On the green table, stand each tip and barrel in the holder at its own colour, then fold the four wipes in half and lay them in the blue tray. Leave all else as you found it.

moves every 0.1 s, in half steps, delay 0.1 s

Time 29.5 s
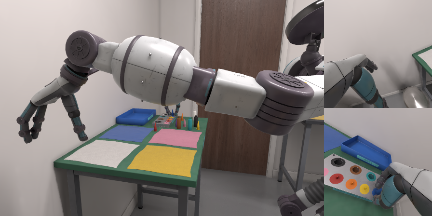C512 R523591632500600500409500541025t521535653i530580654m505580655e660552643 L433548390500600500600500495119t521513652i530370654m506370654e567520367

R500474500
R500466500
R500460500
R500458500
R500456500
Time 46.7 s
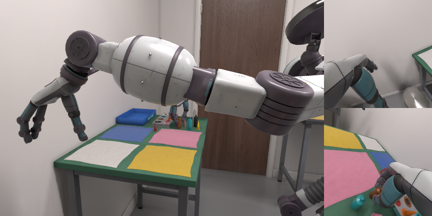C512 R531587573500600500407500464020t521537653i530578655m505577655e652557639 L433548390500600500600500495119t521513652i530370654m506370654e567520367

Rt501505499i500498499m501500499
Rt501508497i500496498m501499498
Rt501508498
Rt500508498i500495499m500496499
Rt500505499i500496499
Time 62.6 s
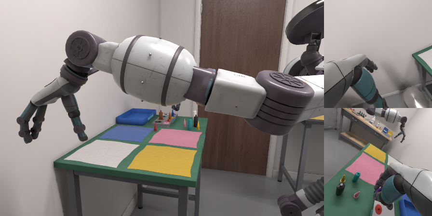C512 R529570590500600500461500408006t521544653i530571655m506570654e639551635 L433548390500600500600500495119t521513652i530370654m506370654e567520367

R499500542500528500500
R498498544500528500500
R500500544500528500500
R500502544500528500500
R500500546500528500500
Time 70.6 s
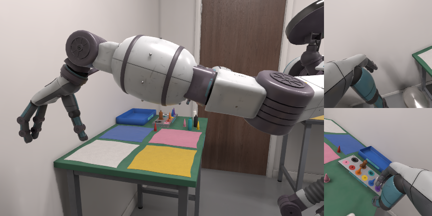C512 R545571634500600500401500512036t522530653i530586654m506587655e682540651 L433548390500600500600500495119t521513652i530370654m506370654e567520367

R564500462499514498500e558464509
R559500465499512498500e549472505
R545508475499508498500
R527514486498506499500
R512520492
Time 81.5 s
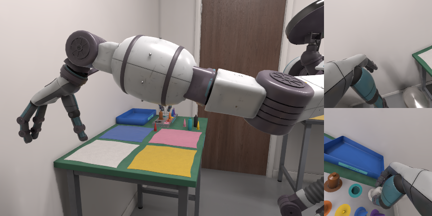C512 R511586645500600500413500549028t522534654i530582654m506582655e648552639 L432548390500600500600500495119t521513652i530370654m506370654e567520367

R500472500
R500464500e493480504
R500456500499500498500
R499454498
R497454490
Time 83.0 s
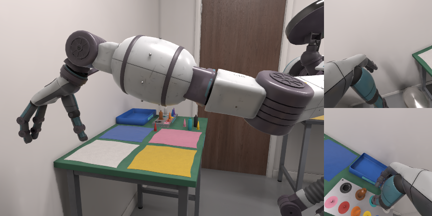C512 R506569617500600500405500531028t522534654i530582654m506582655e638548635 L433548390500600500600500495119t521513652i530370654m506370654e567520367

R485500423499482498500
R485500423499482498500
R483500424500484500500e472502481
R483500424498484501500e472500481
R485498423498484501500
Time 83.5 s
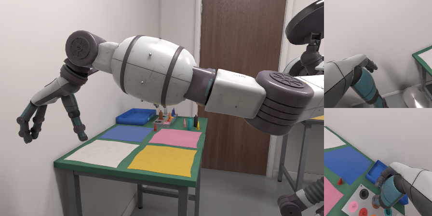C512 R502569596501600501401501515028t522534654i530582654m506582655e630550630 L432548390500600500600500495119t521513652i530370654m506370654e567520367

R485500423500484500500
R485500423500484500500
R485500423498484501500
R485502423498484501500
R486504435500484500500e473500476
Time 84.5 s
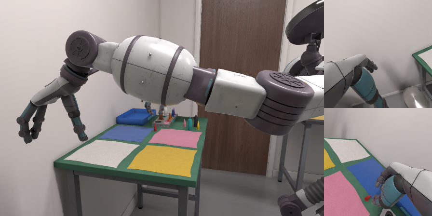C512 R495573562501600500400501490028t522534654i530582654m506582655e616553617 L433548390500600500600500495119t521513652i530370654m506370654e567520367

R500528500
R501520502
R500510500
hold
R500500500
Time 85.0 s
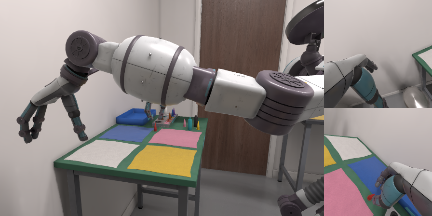C512 R495579561500600500401500490028t522534654i530582654m506582655e618557617 L433548390500600500600500495119t521513652i530370654m506370654e567520367

hold
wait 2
R500504500
R500510500
R500520500
R500524500
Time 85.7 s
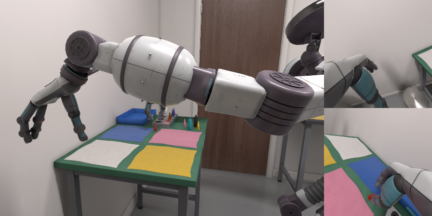C512 R495580561500600500401500490028t522534654i530582654m506582655e618557617 L433548390500600500600500495119t521513652i530370654m506370654e567520367

R498526501502502501500
R498526501
R500526500500500500500
R500524500
R500522500e505504503
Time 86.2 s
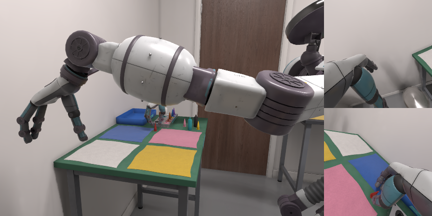C512 R494588561500600500400500490028t522534654i530582654m506582655e619560617 L433548390500600500600500495119t521513652i530370654m506370654e567520367

R500524500
R500524500
R500522500
R500518500
R500514500
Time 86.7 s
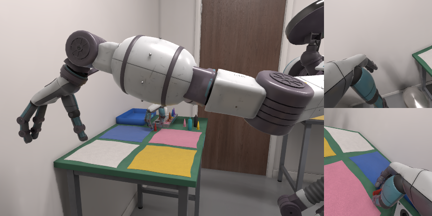C512 R494593561500600500400500490028t522534654i530582654m506582655e620562617 L433548390500600500600500495119t521513652i530370654m506370654e567520367

hold
R500502500
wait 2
Rt500505499i499497500m500496499
Rt500506499i499496500m500494499
Ri500496500
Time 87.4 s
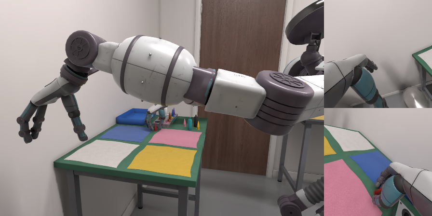C512 R494595561500600500400500490028t522534654i530582654m506582655e620563616 L433548390500600500600500495119t521513652i530370654m506370654e567520367

Rt499503500i500496500m500495500
Rt499502500i500496500m500496500
Rt500502500i500496500m500496500
Rt500503500i500495500m500496500
Rt500503500i500495500m500496500
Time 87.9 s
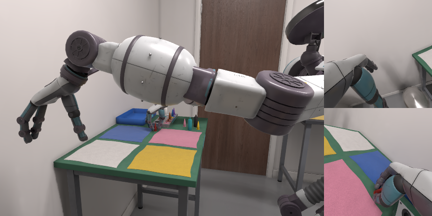C512 R494595561500600500400500490014t521540653i530575654m506574654e620563616 L433548390500600500600500495119t521513652i530370654m506370654e567520367

Rt500503500i500495500m500496500
Rt500501500i500495500m500495500
Ri500499500m500501500
Rt500505499i500498499m500500499
Rt501508498i500497498m500500499
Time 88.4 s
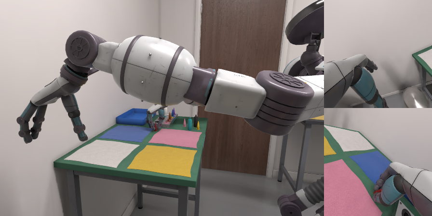C512 R494595561500600500400500490007t521541653i530569655m506569655e620563616 L433548390500600500600500495119t521513652i530370654m506370654e567520367

Rt501507498
Rt501507498i500495498m500497499
hold
hold
R500492500
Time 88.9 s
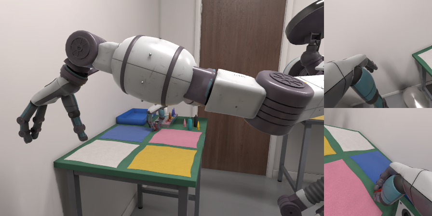C512 R494595561500600500400500490005t521544653i530569654m506570654e620563616 L433548390500600500600500495119t521513652i530370654m506370654e567520367

R500482500
R500470500
R501462502
R501458502
R500456500
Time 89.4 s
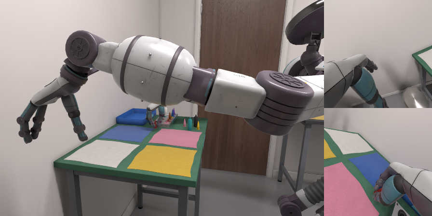C512 R494589561500600500400500490005t521544653i530569654m506570654e619561617 L432548390500600500600500495119t521513652i530370654m506370654e567520367

R499454498
R500452500e493474504
R500454500e493472506
R504454505
R512460520
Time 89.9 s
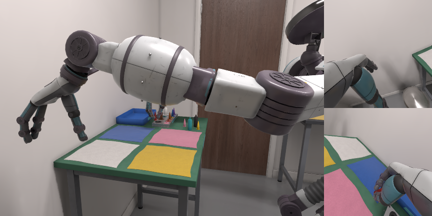C512 R494577561500600500400500491005t521544653i530569654m506570654e617555617 L432548390500600500600500495119t521513652i530370654m506370654e567520367

R521464538
R532480556
R538496564498502501500
R540500570
R538500570499502498500
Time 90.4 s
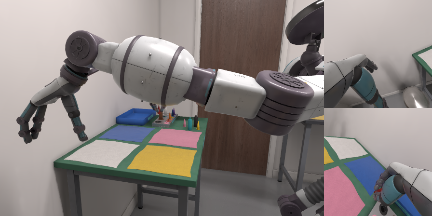C512 R501570572499600500400499491005t521544653i530569654m506570654e624553624 L433548390500600500600500495119t521513652i530370654m506370654e567520367

R540500570499502498500e554490539
R540502570500502500500
R537504567500502500500
R533510559
R524522541499502498500
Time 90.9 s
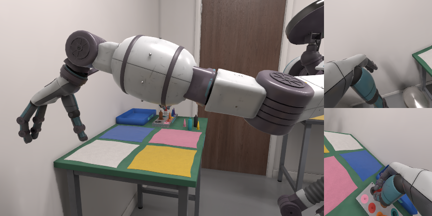C512 R511570591499600500400499493005t521544653i530569654m506570654e639552634 L433548390500600500600500495119t521513652i530370654m506370654e567520367

R513534523
R505540509
R501536504
R500534500
R500532500
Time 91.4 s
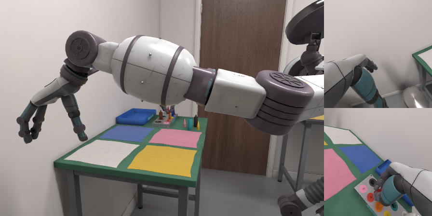C512 R515578597500600499400500494005t521544653i530569654m506570654e645554637 L432548390500600500600500495119t521513652i530370654m506370654e567520367

R499526498e507504502
R500522500
R500510500
hold
Ri499497500m501496499
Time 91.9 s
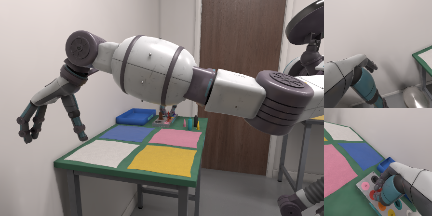C512 R515585597500600500400500494005t521544653i530569654m506570654e646556637 L432548390500600500600500495119t521513652i530370654m506370654e567520367

hold
hold
hold
R498504499
R498506499501500502500
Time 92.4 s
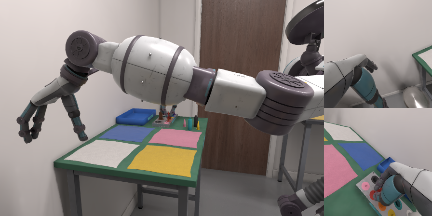C512 R515585597500600500400500494005t522544653i530569655m506569655e646556637 L432548390500600500600500495119t521513652i530370654m506370654e567520367

R498508499
R499510498
R499512498
R500512500
R500512500
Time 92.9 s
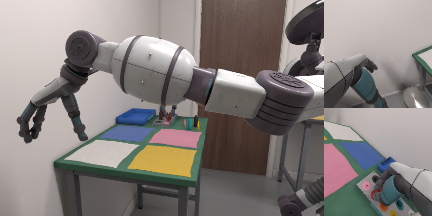C512 R515587597499600500400499494005t522544653i530569655m506569655e647557636 L433548390500600500600500495119t521513652i530370654m506370654e567520367

R500512500
R500510500
R500506500
R500504500
hold
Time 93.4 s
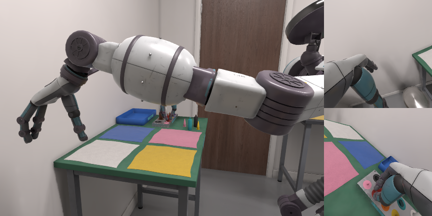C512 R515590597499600500400499494005t522544653i530569655m506569655e647558636 L433548390500600500600500495119t521513652i530370654m506370654e567520367

hold
Rt500503499i500499499m500498499
Rt500501500i500501500m500500501
Rt500499500m500501500
hold
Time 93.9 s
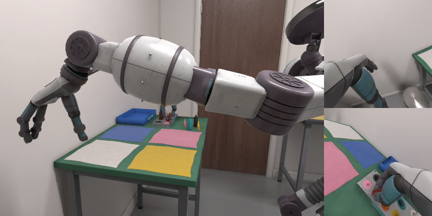C512 R515590597499600500400499494005t522543653i530568655m506569654e647558636 L433548390500600500600500495119t521513652i530370654m506370654e567520367

Rt500499500i500501500m500502500
Rt500499500i500502500m500502500
Rt500495500i500506500m500506500
Rt500490500i500513500m500511500
Rt500492500i500510500
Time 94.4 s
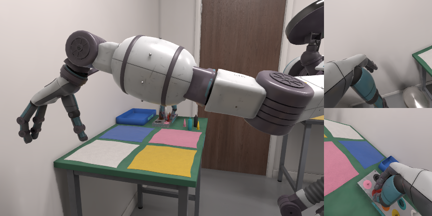C512 R515590597499600500400499494014t521539653i530573655m506574655e647558636 L432548390500600500600500495119t521513652i530370654m506370654e567520367

Rt500497500i500505500m500505500
Rt500501500
Rt500502500m500499500
Rt500502500
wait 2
R500494500
R500484500
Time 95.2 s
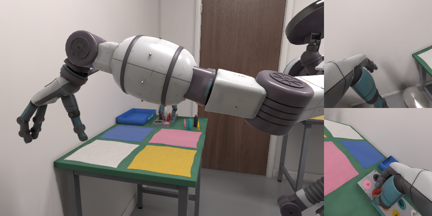C512 R515590597499600500400499494025t522536653i530581655m506581655e647558636 L433548390500600500600500495119t521513652i530370654m506370654e567520367

R500472500
R500464500
R500458500502500499500
R500458500
R500456500499500498500
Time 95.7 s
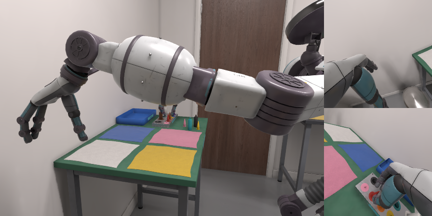C512 R515581597499600501400499494025t522536653i530581655m506581655e646556637 L433548390500600500600500495119t521513652i530370654m506370654e567520367

R502456499
R511460495500504500500
R520470490502510499500
R523480487500518500500e508486508
R525490487499522498500
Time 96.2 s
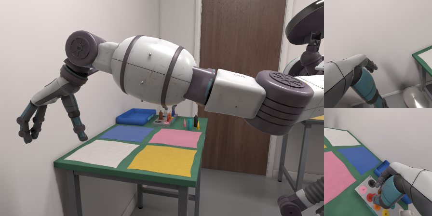C512 R518571596500600501400500499025t522536653i530581655m506581655e645552637 L432548390500600500600500495119t521513652i530370654m506370654e567520367

R530496488499524498500
R533500485500526500500
R535502484500526500500
R536500482502526499500
R536500482501526498500
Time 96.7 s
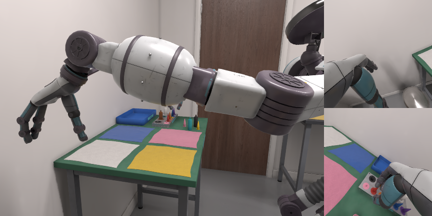C512 R526571592499600500403499523025t522536653i530581655m506581655e648551639 L432548390500600500600500495119t521513652i530370654m506370654e567520367

R535500482499526498500
R533502485499526498500
R533502485501526498500
R526502489501526498500
R518502491501524498500
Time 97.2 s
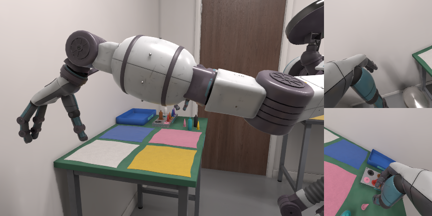C512 R535571587500600500411500546025t522536653i530581655m506581655e649553639 L433548390500600500600500495119t521513652i530370654m506370654e567520367

R520512488501518498500
R523522487501510498500e504504501
R518530491500504500500
R511532495
R504530499
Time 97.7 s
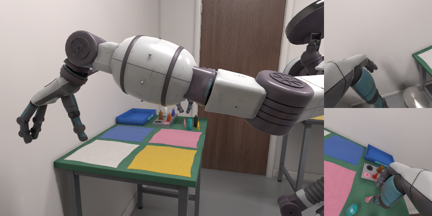C512 R540576585500600500417500556025t522536653i530581655m506581655e650555639 L433548390500600500600500495119t521513652i530370654m506370654e567520367

R500520500
R500510500
hold
hold
R500500500
hold
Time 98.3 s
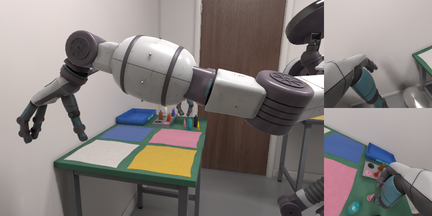C512 R541579585500600500417500556025t522536653i530581655m506581655e651556639 L432548390500600500600500495119t521513652i530370654m506370654e567520367

hold
R500506500
R500512500
R500518500
R499524498499502498500
R499526498
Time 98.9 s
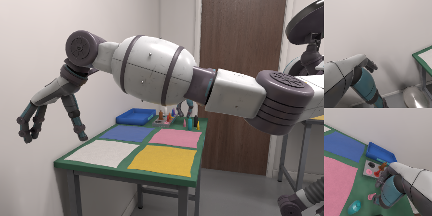C512 R541582585500600500417500556025t522536653i530581655m506581655e652557638 L433548390500600500600500495119t521513652i530370654m506370654e567520367

R500526500500500500500
R500526500
R500526500
R500524500e504502501
R500522500
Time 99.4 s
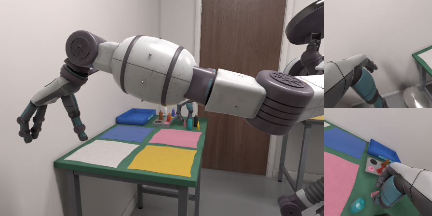C512 R541589584501600500417501556025t522536653i530581655m506581655e653560638 L433548390500600500600500495119t521513652i530370654m506370654e567520367

R500522500
R500522500
R501520502
R500514500
R500508500
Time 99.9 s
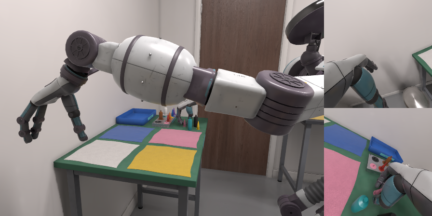C512 R541595585501600500418501557025t522536653i530581655m506581655e654562638 L433548390500600500600500495119t521513652i530370654m506370654e567520367

hold
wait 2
Rt500503500i500496500m500496500
Rt500504500i500495500m500494500
Rt500504500i500494500
Rt500504500i500494500m500494500
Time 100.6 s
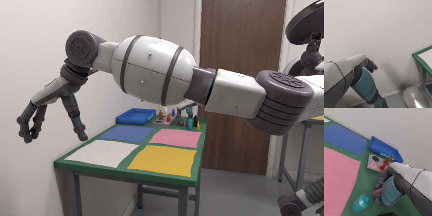C512 R541596585501600500417500556019t522538653i530578655m506577655e654562638 L433548390500600500600500495119t521513652i530370654m506370654e567520367

Rt500504500i500494500m500494500
Rt500504500i500494500m500494500
Rt500504500i500494499m500494499
Rt500501499i500498499m500499499
Rt500505499i500497499m500499499
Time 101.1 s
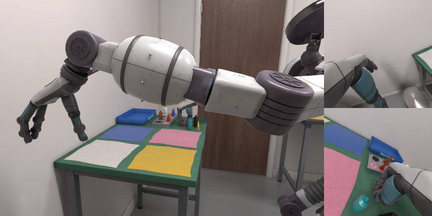C512 R541596585501600500417500556008t522542654i530570655m506570655e654562638 L433548390500600500600500495119t521513652i530370654m506370654e567520367

Rt500508498i500497499m500499499
hold
Rt500505499m500497499
hold
hold
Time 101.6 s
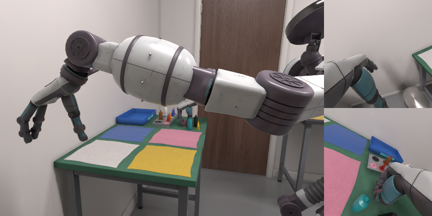C512 R541596585501600500417500556006t522543653i530569655m506570655e654562638 L433548390500600500600500495119t521513652i530370654m506370654e567520367

R500492500
R500484500
R500472500
R500464500
R500458500
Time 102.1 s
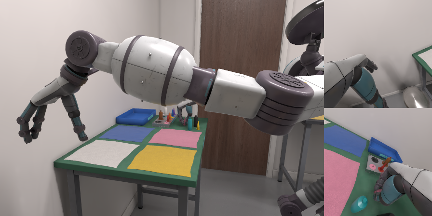C512 R541592585500600500417500556006t522543653i530569655m506569655e654561638 L432548390500600500600500495119t521513652i530370654m506370654e567520367

R500456500e491480505
R500456500
R500456500
R500454500
R498456499500500500500
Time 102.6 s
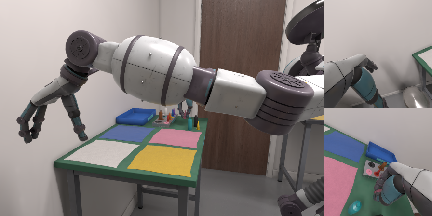C512 R541582585500600500418500557006t522543653i530569655m506569655e651557638 L433548390500600500600500495119t521513652i530370654m506370654e567520367

R484458500
R467460501
R447476502e456488483
R428492503e451492478
R422500503
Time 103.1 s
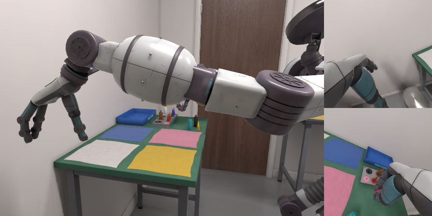C512 R534570585500600500418500557006t522543653i530569655m506569655e643553636 L433548390500600500600500495119t521513652i530370654m506370654e567520367

R421502501501500502500t500507498
R428506501i499496499
R437514503t501508498
R459526503
R480534501
